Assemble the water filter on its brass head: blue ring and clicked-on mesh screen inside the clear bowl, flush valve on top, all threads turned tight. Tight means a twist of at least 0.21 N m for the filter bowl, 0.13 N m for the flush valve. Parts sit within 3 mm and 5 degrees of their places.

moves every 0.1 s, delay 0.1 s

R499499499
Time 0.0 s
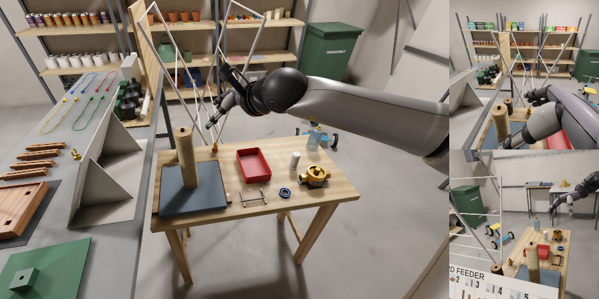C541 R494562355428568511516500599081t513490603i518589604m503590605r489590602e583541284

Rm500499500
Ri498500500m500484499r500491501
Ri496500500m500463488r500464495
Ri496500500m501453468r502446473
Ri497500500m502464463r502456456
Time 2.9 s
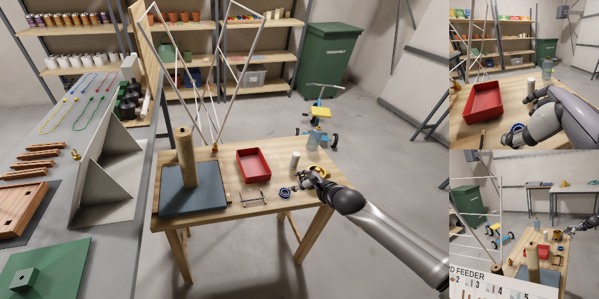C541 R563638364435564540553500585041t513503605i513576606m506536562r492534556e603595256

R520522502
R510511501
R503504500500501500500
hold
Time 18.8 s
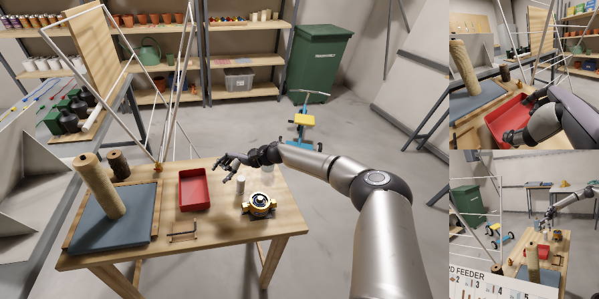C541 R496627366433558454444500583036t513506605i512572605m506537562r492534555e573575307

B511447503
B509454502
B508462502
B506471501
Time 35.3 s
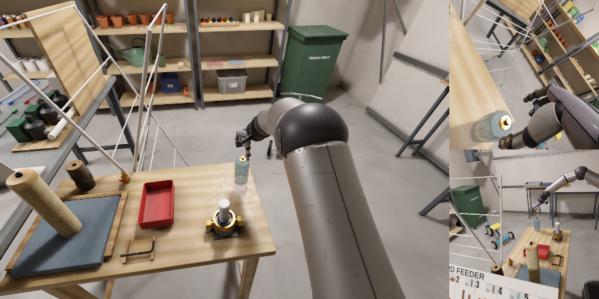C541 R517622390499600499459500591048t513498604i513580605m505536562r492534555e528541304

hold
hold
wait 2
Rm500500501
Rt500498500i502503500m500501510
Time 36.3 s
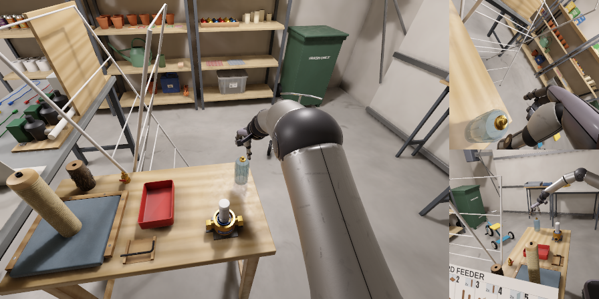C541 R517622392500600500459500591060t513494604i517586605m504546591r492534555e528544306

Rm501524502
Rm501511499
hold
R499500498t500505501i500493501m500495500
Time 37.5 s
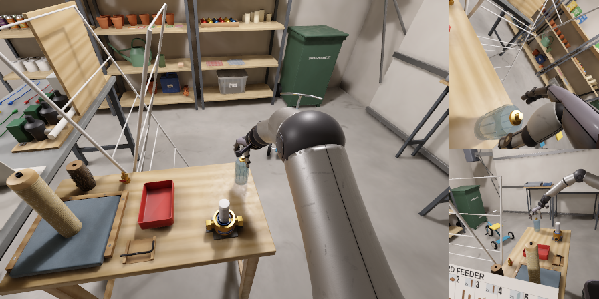C541 R517631389500600500459500591071t513498604i520580605m505583605r492534555e530546307

R500515499i500501500m500498500
R499509499r500500501
hold
R499501499
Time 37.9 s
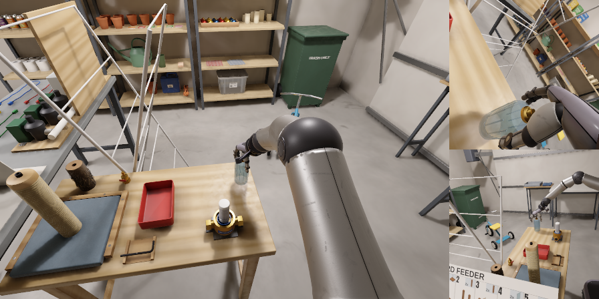C541 R517637389500600500459500591070t513498604i520581605m505581605r492534556e532549309

hold
hold
Rt499509500i500491500m500491500
Rt499512500i500488500m500488500
Rt500512500i500488500m500488500
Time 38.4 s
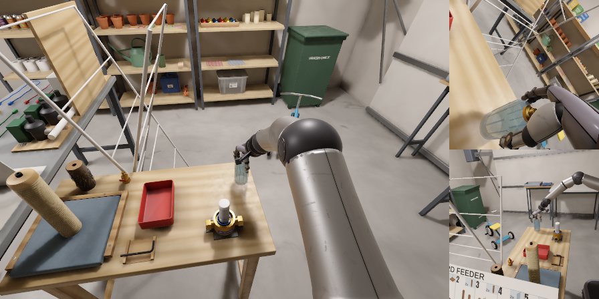C541 R517638389500600500459500591057t512505605i520573605m505574605r492534556e532550309

Rt500503500i501500500m500499500r500500499
Rt501514499i500496500m500496499r500500498
Rt502530494i499488499m500489497r500500497
Rt503538490i498482498m500482496
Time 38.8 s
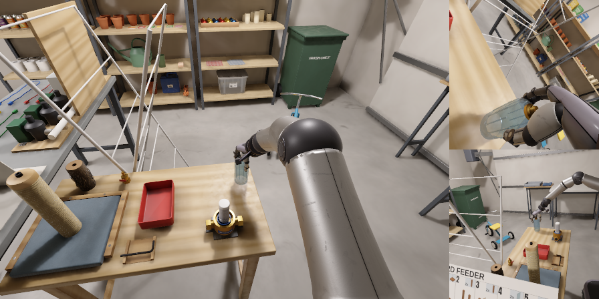C541 R517638389500600500459500591050t513509605i520571605m505572605r492534555e532550309

Rr500500498
R499496499t503539487i498476496m500476494r500500498
R499492499t503537488i498477496m500477494r500500498
R499483498500498500500t502533490i498480496m500480495r500500498e495490495
R499471496500496500500t502529493i498484498m500484497r500500498
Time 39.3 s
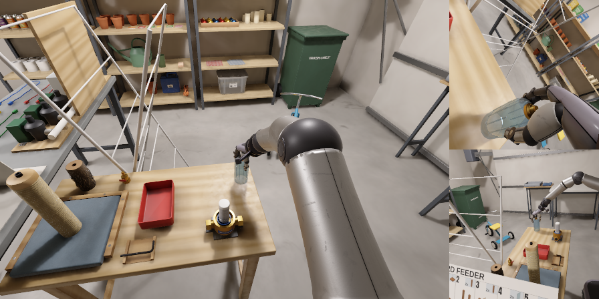C541 R517637389500600500459500591047t513510605i521570606m505570605r492534552e532549309

R497458491500485500500t502523496i498488499m500488498r500500498
R494446483500470500500t502518497i499492499m500491498r500500498
R492441476500455500500t501515498i499493499m500492498r500501498
R491441471500445500500t501513499i499494500m500493499
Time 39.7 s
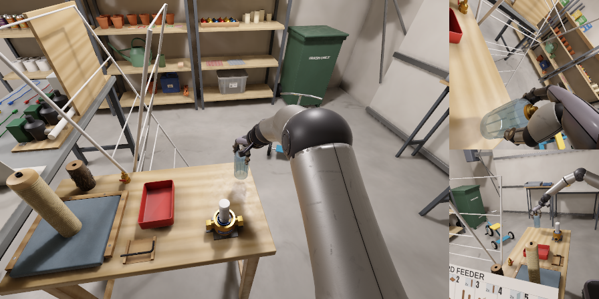C541 R516626387500600500447500585048t513509605i521569606m505570605r492534549e533543306

R490448469500440500500t501515499i499492500m500492499
R490458468500438500500t501523496i498489499m500488498r500501499e513502500
R490469467500438500500t502533492i498484497m500484496
R490477467500438500500t503537490i498482497m500482495
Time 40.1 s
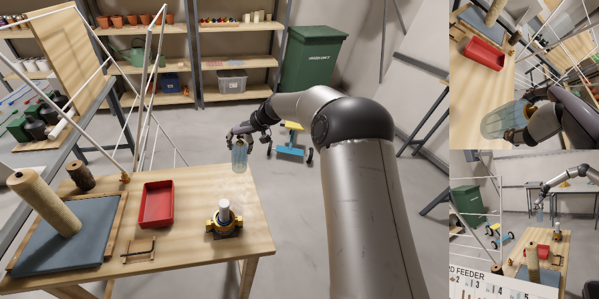C541 R512608377500600501404500529048t513509605i520569606m505570605r492535547e541539304

R490482467499438500500t503535490r500501500
R490486468499438500500t503533491i498483497m500483496
R490490468499438500500t502530493i498485498m500485497
R490493468499438500500t502526494i498487498m500487497
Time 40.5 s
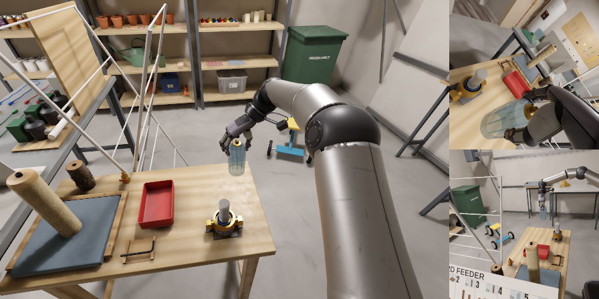C541 R509602367500600501408500461047t512510605i521569605m505570605r492536547e538545307

R489495467499438500500t502522496i498489499m501489498
R489496467499438499500t501518497i499491499m501491498
R489497467499438499500t501516498i499492499m501492498
R489497468499438499500t501516498i499493499e470487489
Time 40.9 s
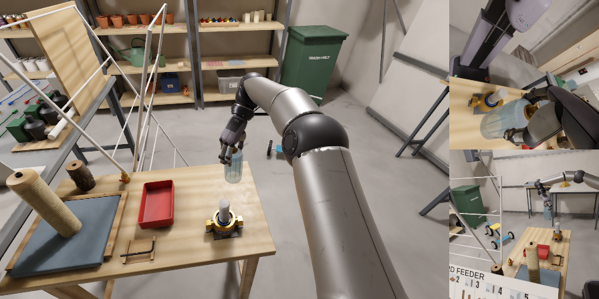C541 R506601358500600501447501415048t512509604i520569605m505570605r492536547e532547308

R489497468499439500500t501518498i498492499
R489497467499439500500t502524496i498489499m500489498e482474482
R490498467499440500500t502529494i498486498m500486497e505478488
R490498468499441499500t502531493i498485498m500485497e527490498
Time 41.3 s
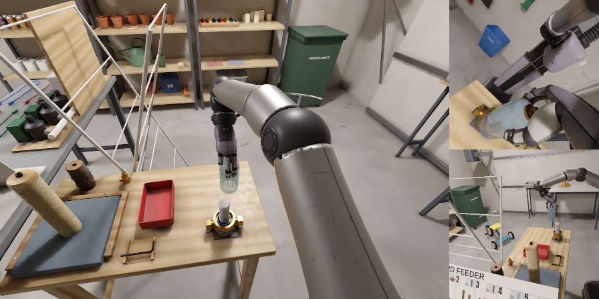C541 R503600348500600500513500401048t512509604i520569605m505570605r492536547e524542304

R491497473500448500500e538503507
R492495481501460500500e534511510
R495495489502474501500t502529494e524512509
Rt502527494i499487498m500486497
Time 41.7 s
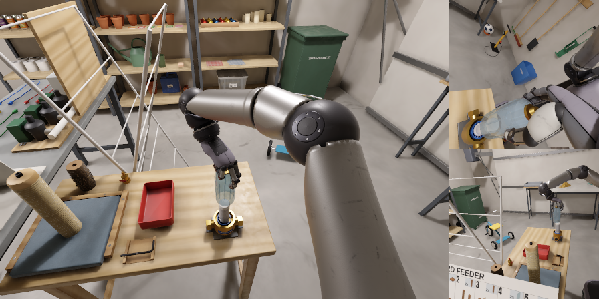C541 R500600338500600499570499429048t512509604i520569605m505570605r492536547e534541305

Rt502525496i499488499m500487498
R499499498500499500500t502523496i499489499m500488498
Rt502522496m500489498
Rt502521497i498490499
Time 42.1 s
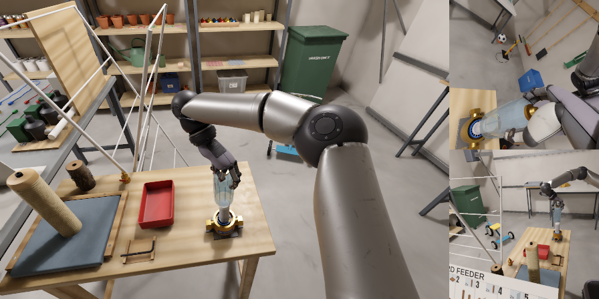C541 R500599338500600500575500434048t512509604i521569605m505570605r492536547e536542306

Rt501520497m501490498
Rt501521497m501489498
R500500499t501523496i499489499
R500502498499500500500t501525496i498488499m500488498
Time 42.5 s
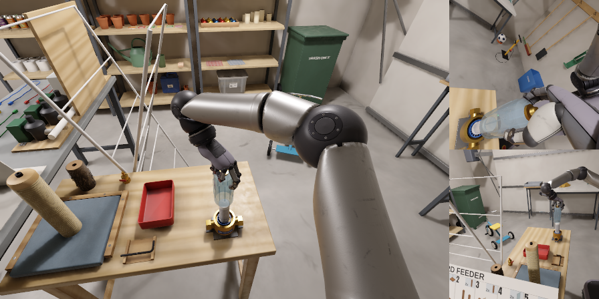C541 R500599337500600500575500434048t513509604i520569605m505570605r492536547e536542306

R501509497498500500500t502526495i498487499m500487497
R501518497t502527495
R500526498
R500532499499500500500
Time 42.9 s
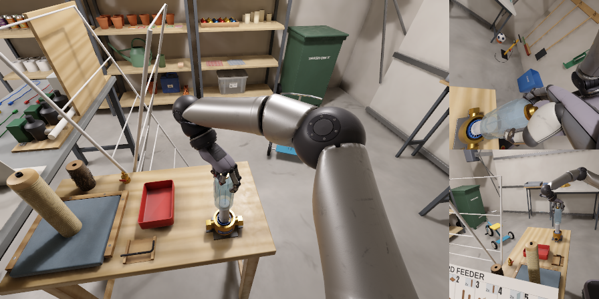C541 R500603337500600498575499434048t513509604i520569605m505570605r492536547e536543306

R500534499
R500535499
R499530498
R499522498
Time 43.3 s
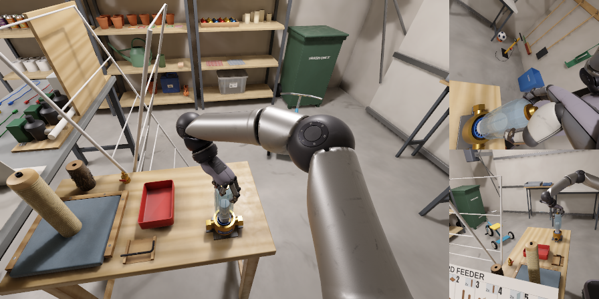C541 R500614337500600497575498434048t513509604i520569606m505570605r492536547e535548308

R499514498t502525495
hold
hold
hold
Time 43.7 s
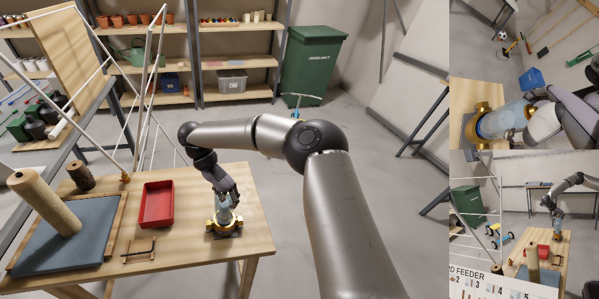C541 R500619337500600497575498434048t513509604i520569606m505570605r492536547e535550309

hold
R500500499
R500501499501500499500
R499502499
R499503499
R499504499501500499500
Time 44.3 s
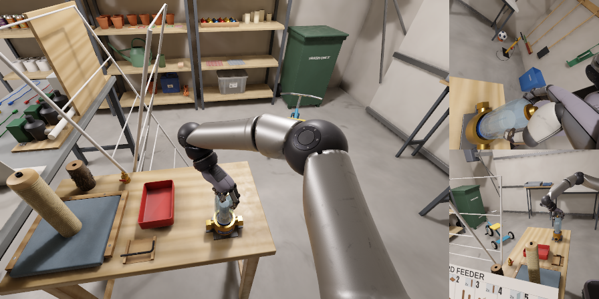C541 R500620337500600498575498434048t513509604i520569606m505570605r492536547e535551309

R500504499
R500504499
R499505499
R499505499t501524495i499488498
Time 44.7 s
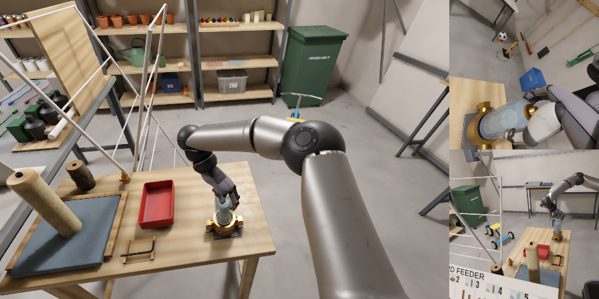C541 R500621337501600499575498434048t513509604i520569606m505570605r492536547e534551310

R499505499
R500504499e500506503
R500504499
R500505499t501523496i498489499m500488497
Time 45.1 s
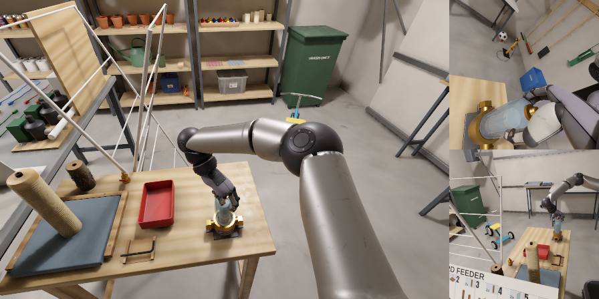C541 R500624337501600499575498434048t512509604i521569605m505570605r492536547e534553310

R499505499m500489498
R499505499t501522497i498490499
R499504499
R500499499
